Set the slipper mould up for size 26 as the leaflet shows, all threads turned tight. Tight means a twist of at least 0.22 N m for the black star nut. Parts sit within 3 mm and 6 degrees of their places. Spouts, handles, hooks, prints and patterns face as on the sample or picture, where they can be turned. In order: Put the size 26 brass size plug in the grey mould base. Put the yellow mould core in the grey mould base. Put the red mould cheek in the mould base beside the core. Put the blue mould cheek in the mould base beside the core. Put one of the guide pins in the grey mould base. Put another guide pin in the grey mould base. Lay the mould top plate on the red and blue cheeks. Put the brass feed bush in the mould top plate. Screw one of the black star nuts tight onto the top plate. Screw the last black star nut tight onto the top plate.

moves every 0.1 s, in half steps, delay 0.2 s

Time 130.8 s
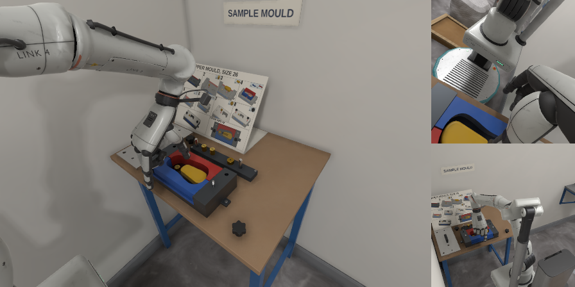C536 R458603364508599510430512429090t522490677i525643678m508560617r486557594l470555584e431504296

hold
Rt500499500m500500499
hold
hold
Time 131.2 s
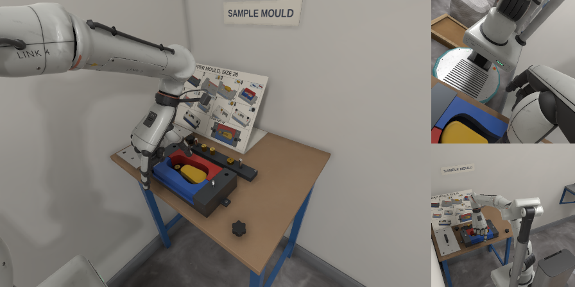C536 R458603364508599510430512429099t522485675i522648676m509562606r486557594l470555584e431504296

hold
R503498499500498500500t500505501i500488502
R506498502500494500500t500510501i500482502
R511500502500490500500t500511501i500483501
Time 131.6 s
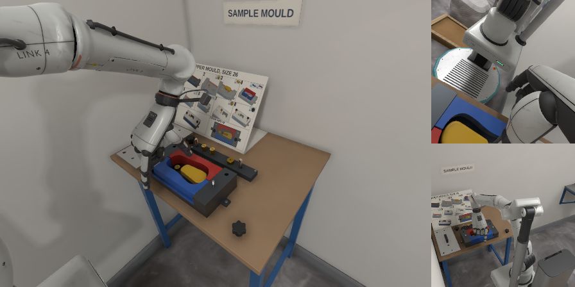C536 R458603364508599510430512429100t521484675i522648676m509562606r486557594l470555584e431504296

R515500503499486502500t500513500i500487500
R519498503499482502500t500513500i500487500
R526498505500478500500t500513500i500487500
R527500506498474499500t500513500i500487495
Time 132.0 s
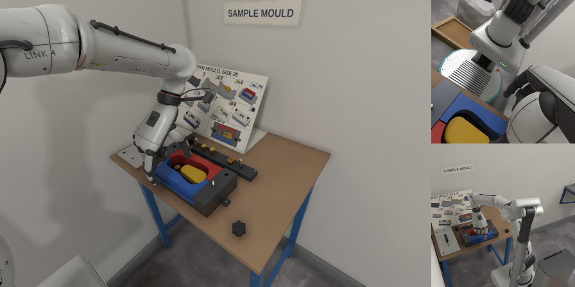C536 R459603365507599510435512425079t522495677i522629678m509562606r486557594l470555584e432505298

R532500509498470499500t500512500i500488487
R537498510498466499500t500510499i502488480
R541498510498462499500t500509494i502490485
R544498512498458499500t500510486i501496492
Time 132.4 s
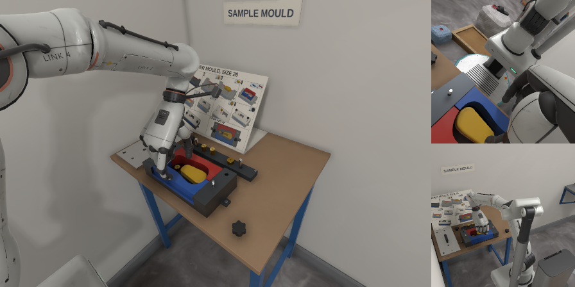C536 R466603367504599510452511413049t522514677i522608672m509562606r486557594l470555584e433507301

R546500513497454501500t500509483i500497498
R550498516497452498500t500505488i500497500
R550498516498452496500t501505491
R551498517498450496500t501504496
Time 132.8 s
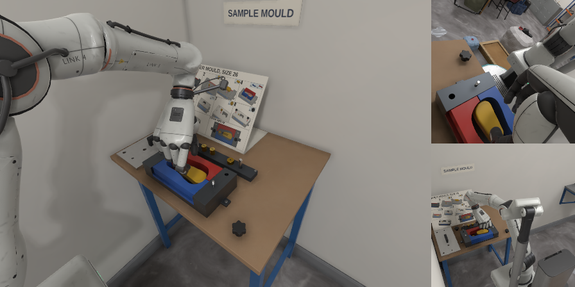C536 R475603370499600509482509402031t522528663i524599656m509562606r486557594l470555584e435510306

R552500515497450498500
R551500514499452497500t501503500
R550498516499452497500
R550496516501452496500
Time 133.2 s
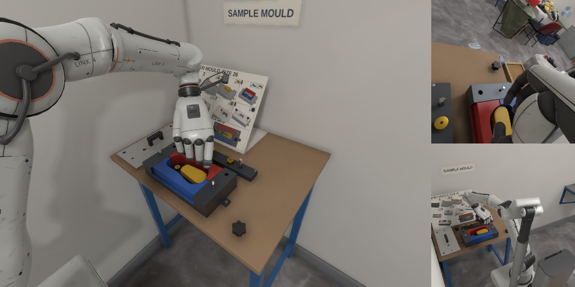C536 R485603373497600506514507401025t523533655i524596657m509562605r486557594l470555585e436512309

R551496517501452496500t500503499i500497499m500500499r500500499l500500499
R548496515501452496500i500499500m500501500r499500500l500500501
R546498513501454496500t500501500r499500500l500500501
R544498512501456496500i500501500m500500501r500500501
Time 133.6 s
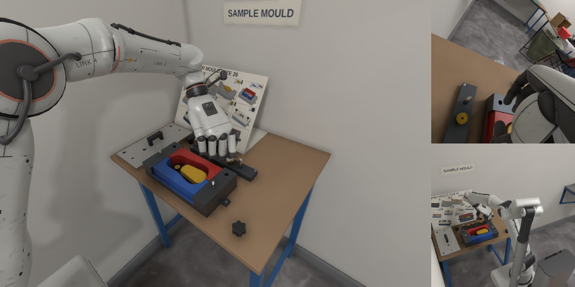C536 R498603377496600503553505415022t524536655i524596656m509562605r486557594l470555584e436512309

R541498510501460496500
R537498510501466496500
R531500508502470497500r500500499
R524510506502474497500
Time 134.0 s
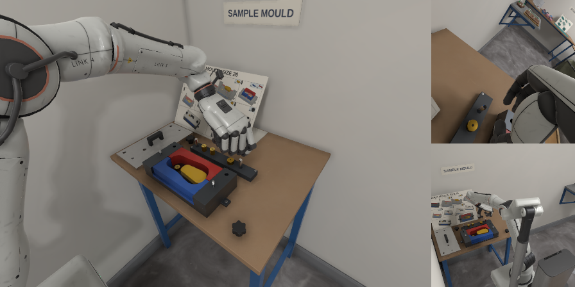C536 R506603380497600501576503435021t524537655i524596656m509562606r486557594l470555585e436510306

R518520505502480497500
R512530503502488497500
R506530499504494498500
R501524498
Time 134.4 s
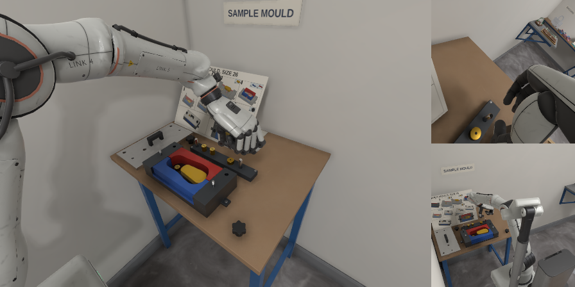C536 R513605382498600500589502455021t524537655i524596656m509562606r486557594l470555585e437510305

R501514498
R499508497
hold
hold
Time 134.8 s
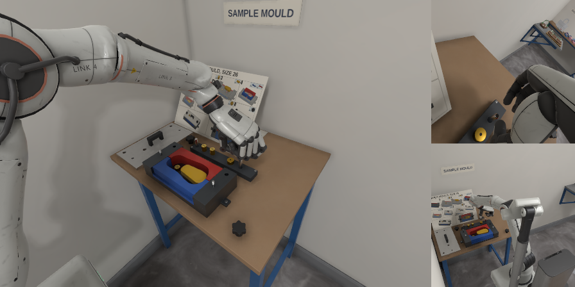C536 R514611382499600501590501457021t524537655i524596656m509562606r486557594l470555585e438510305

hold
R498514499498500499500t500503500i500497500
R498528499t501505500i501495500
R498534499
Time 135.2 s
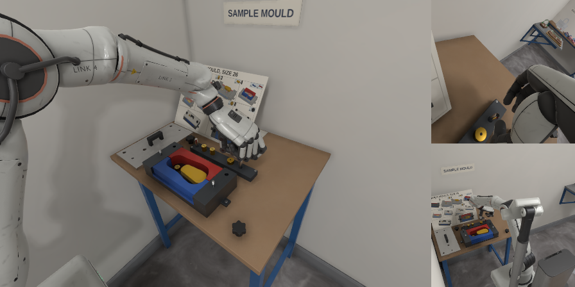C536 R514611382499600501590501457021t524537655i524596656m509562606r486557594l470555585e437510305

R499528497t500503500i500495500
R499520497500500500500i500495500
R499510497t500502500i500495500
R499504497t500503500i501495500
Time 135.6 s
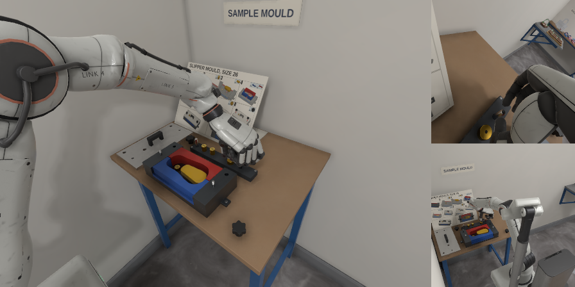C536 R514618382499600500590501457013t524542655i525591656m509562606r486557594l470555585e438512308

Rt500503500i501495500
Rt500504500i501495500
Rt500504500i500495500
Rt500504500i500495500
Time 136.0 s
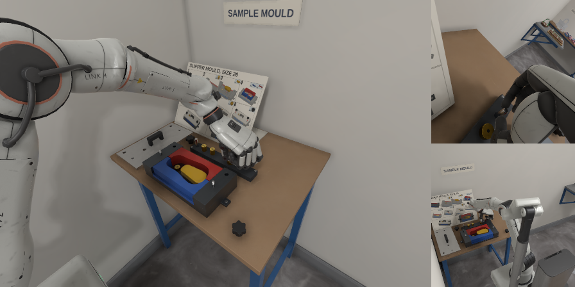C536 R514620382499600500590500457008t524544655i525586657m509562606r486557594l470555585e439512308

Rt500504500i500495500
Rt500504500i501495500
Rt501503498i501496498m500500499l500500499
Rt501510494i502490493m500500496r500501496l501501497
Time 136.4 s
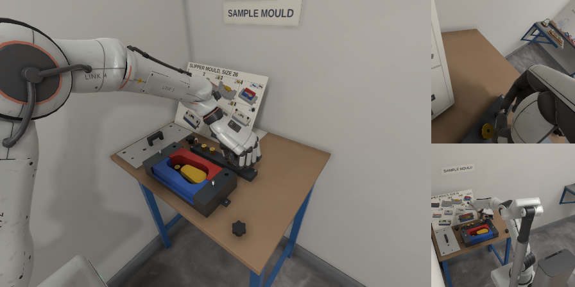C536 R514620382499600500590500457000t524549655i526580657m509561606r486557594l470555585e439512308

R499496497t502516491i503484490m500499495r500500496l501501496
R499486497t502517491i503484490m500500495r500500496l501501496
R499476497t502518492i503483490m500500495r500500496l501501496
R500468500m500500495r500500496
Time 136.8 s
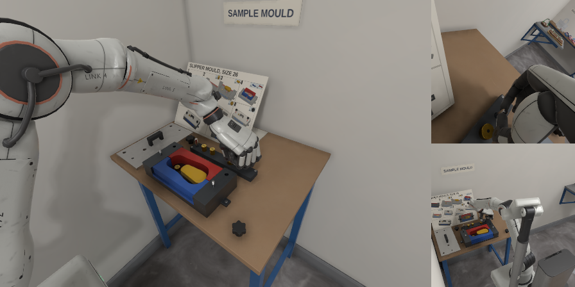C536 R514620382499600500590500457000t524550654i526578656m509562603r486557591l470556583e439512308

R498464499t503517492i502482490m500500496r500501496l500501497
R494454491m500500496r500501496l500501497
R487444480498500499500m500500496r500501496l500501497
R471442457498500496500m500501496r500501496l500501497
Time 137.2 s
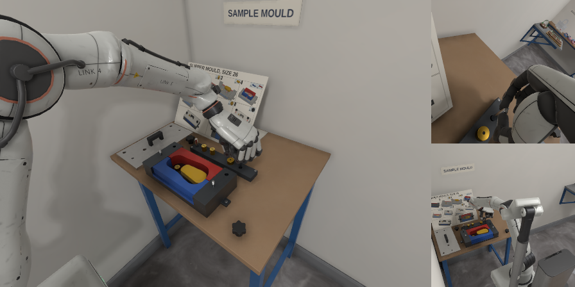C536 R514614382500600500590500457000t523552654i527578657m509561596r486557586l470557578e438511306

R455452437496500495500
R452468431497500493500m500502498r499502498l500501497
R457488438
R472508458497500498500
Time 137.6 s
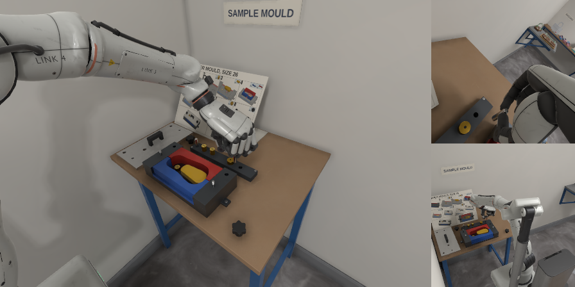C536 R508602374502600499590498457000t523552654i526578657m509562591r486558581l469559574e432505296

R485516478t505517492m500501499r500502499
R494512491
hold
hold
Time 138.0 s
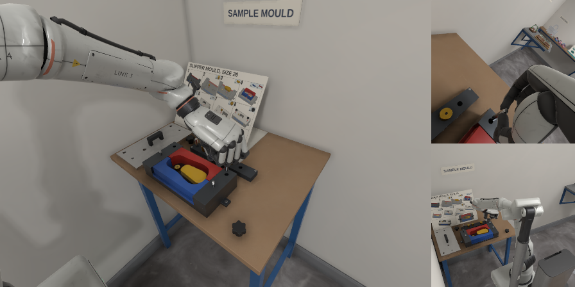C536 R502603364505600498590495457000t523552654i526578657m509564590r486560580l469559572e427501288

hold
R500502500
R500506500
R500510500499500497500
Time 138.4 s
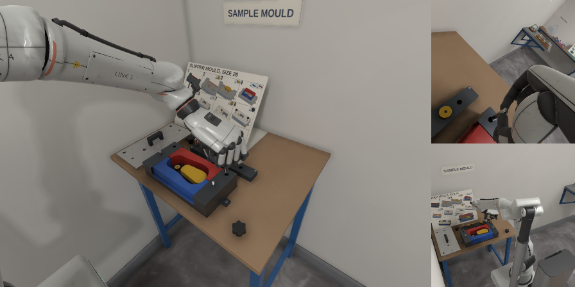C536 R501603364505600497590495457000t524552654i526578657m509564589r486561579l469559572e427501288

R501510498
R501510498
R501508498
R499508497
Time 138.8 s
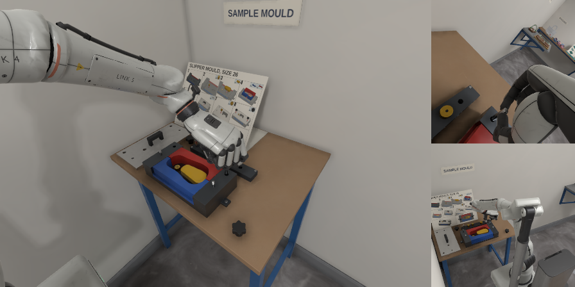C536 R502605365506600497590493457000t524552654i526578657m509564589r486561579l469559572e427502289

R499508497
R499510497
R499514497
R499516497
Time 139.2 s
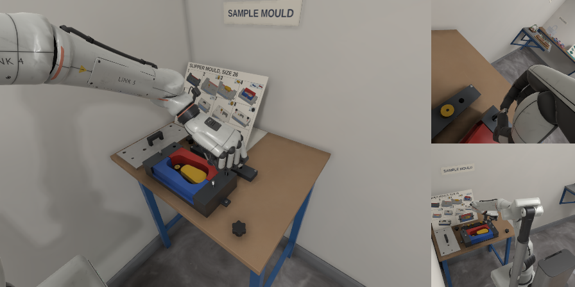C536 R502607365506600497590493457000t524552654i526578657m509564589r486561579l469559572e428502290

R499514497
R499516497
R499518497
R499520497
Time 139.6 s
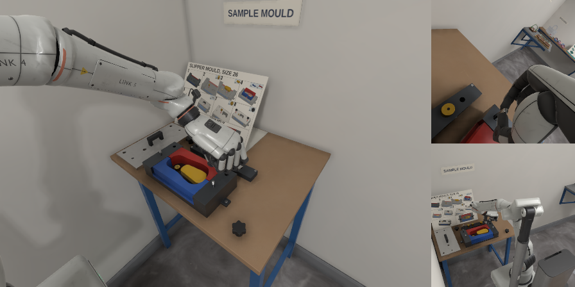C536 R502609365506600497590493457000t524552654i526578656m509564589r486561579l469559572e428502291

R499520497
R499518497
R499518497
R499518497
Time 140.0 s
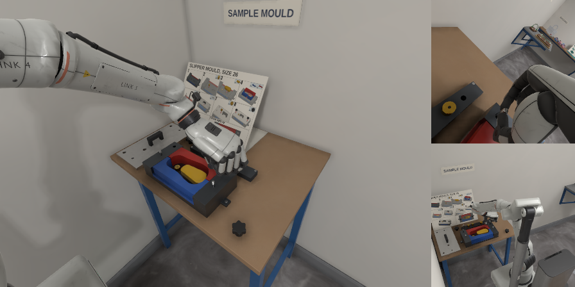C536 R502611365506600497590493457000t524552654i526578656m509564589r486561579l469559572e428502291

R499518497
R499516497
hold
hold
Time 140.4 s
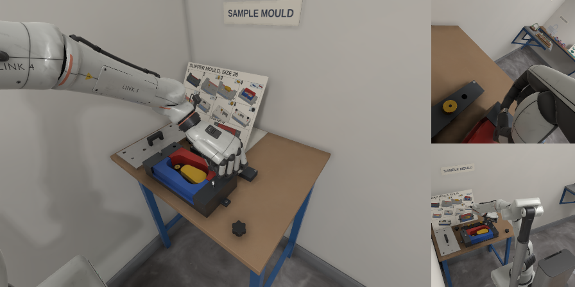C536 R502613365506600497590493457000t524552653i526578656m509564589r486561579l469559572e429503292

R499516497t503509497i502490495
Rt500501500i500499500
Rt500499500i500501500
Rt500499500i500501500
R498500499t500498500i500501500
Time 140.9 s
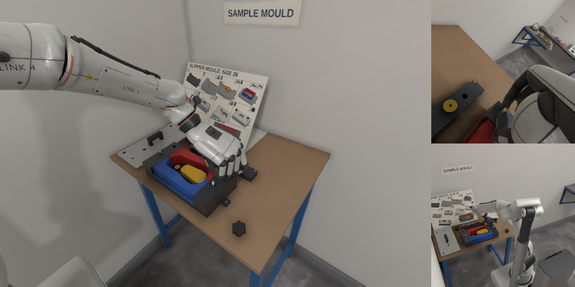C536 R502613365506600498590493457000t524551653i526578656m509564589r486561579l469559572e429503292

Rt500497500i500502500
R499498497t500490502i499511500m500498505r500499502l500499502
R499494497t500486502i498518499m500499508r500497508l501497507
R501484498i498514500m500499508r500498506l501498505
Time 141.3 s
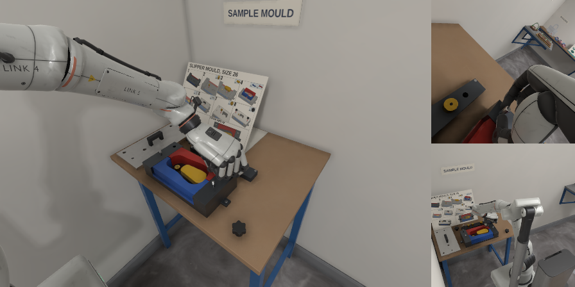C536 R502615365506600497590493457004t524548653i526582656m509564589r486561580l469559572e429503293

R501472498t500491501i499505500m500500509r500496506l501498508
R500460500t500499499m500499507r500497505
R498454503500496500500t500503499m500499506l501499506
R490466515499484502500r500500503
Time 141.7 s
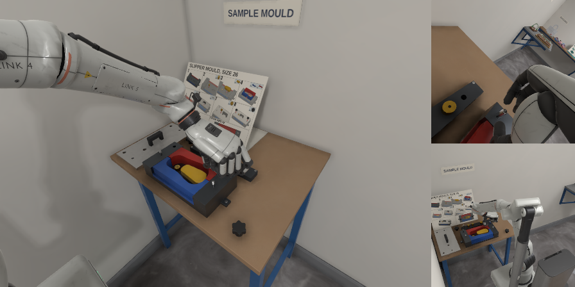C536 R502610364506600497590493457025t524533656i524597656m509562601r486557588l469556580e428502292

R484482525501472503500r500501502
R480496537502460501500r500501502
R475500546502452501500r500501502
R469502554501444503500
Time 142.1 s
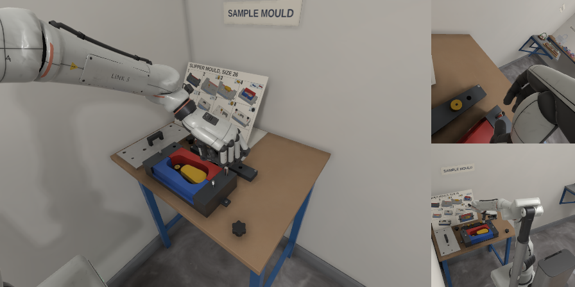C536 R499604369505600498596494472021t524537655i524596656m509562605r486556592l470555584e426501288

R469504559502438504500
R467502562505434503500
R464502565505434503500
R465502568502432504500
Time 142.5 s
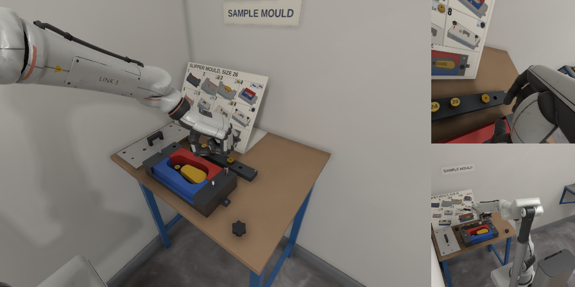C536 R493605382504600499599496515020t524537655i524596656m509562605r486557594l470555585e424500285

R467504565502432504500
R472502558504440505500
R474500550505448503500
R477500547503452502500
